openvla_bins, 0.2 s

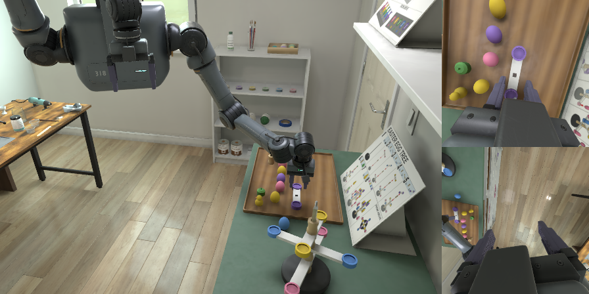R -244 -175 939, 1 88 48, -99 9 -14, 94. L 296 141 1271, 8 71 70, 98 8 -19, 41. Base. Camera 816, -1 -88 -48

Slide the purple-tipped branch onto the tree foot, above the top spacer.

128 128 128 128 128 128 255 129 138 138 128 128 128 112 128 128 128
